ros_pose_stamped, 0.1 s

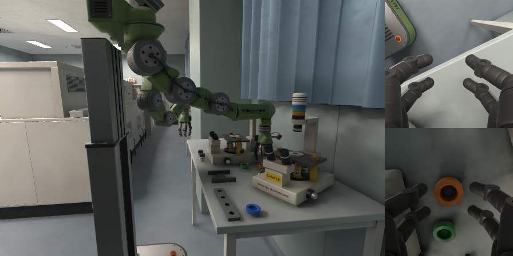R 629 27 845, -1 0 -100, 0 -100 0, 54, tips 18 -35 147, 18 35 146, -18 35 147, -18 -35 146. L 260 513 896, 0 0 -100, 49 87 0, 42, tips 19 29 146, 18 -29 146, -18 -29 146, -18 29 147. Base. Camera 164 -934 1195, 10 98 -17, 99 -10 -2
right_pose: {position: {x: 0.6289, y: 0.0265, z: 0.8453}, orientation: {x: -1.000, y: 0.002, z: 0.003, w: 0.002}}
right_gripper: {position: 0.0540}
right_thumb: {thumb_x: 0.0185, thumb_y: -0.0350, thumb_z: 0.1467}
right_index: {index_x: 0.0184, index_y: 0.0350, index_z: 0.1464}
right_middle: {middle_x: -0.0184, middle_y: 0.0348, middle_z: 0.1465}
right_ring: {ring_x: -0.0184, ring_y: -0.0349, ring_z: 0.1461}
left_pose: {position: {x: 0.2600, y: 0.5134, z: 0.8959}, orientation: {x: 0.255, y: 0.967, z: -0.001, w: 0.000}}
left_gripper: {position: 0.0417}
left_thumb: {thumb_x: 0.0189, thumb_y: 0.0288, thumb_z: 0.1464}
left_index: {index_x: 0.0184, index_y: -0.0289, index_z: 0.1463}
left_middle: {middle_x: -0.0184, middle_y: -0.0289, middle_z: 0.1461}
left_ring: {ring_x: -0.0184, ring_y: 0.0291, ring_z: 0.1467}
base: {forward: 0.0000, left: 0.0000, turn_left: 0.000}

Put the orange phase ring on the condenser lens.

right_pose: {position: {x: 0.6286, y: 0.0265, z: 0.8424}, orientation: {x: -1.000, y: 0.002, z: 0.002, w: 0.002}}
right_gripper: {position: 0.0520}
right_thumb: {thumb_x: 0.0185, thumb_y: -0.0325, thumb_z: 0.1468}
right_index: {index_x: 0.0184, index_y: 0.0326, index_z: 0.1464}
right_middle: {middle_x: -0.0184, middle_y: 0.0325, middle_z: 0.1466}
right_ring: {ring_x: -0.0184, ring_y: -0.0329, ring_z: 0.1466}
left_pose: {position: {x: 0.2599, y: 0.5134, z: 0.8957}, orientation: {x: 0.255, y: 0.967, z: -0.002, w: 0.000}}
left_gripper: {position: 0.0418}
left_thumb: {thumb_x: 0.0189, thumb_y: 0.0292, thumb_z: 0.1460}
left_index: {index_x: 0.0184, index_y: -0.0294, index_z: 0.1463}
left_middle: {middle_x: -0.0184, middle_y: -0.0292, middle_z: 0.1462}
left_ring: {ring_x: -0.0184, ring_y: 0.0293, ring_z: 0.1462}
base: {forward: -0.0001, left: 0.0000, turn_left: 0.000}
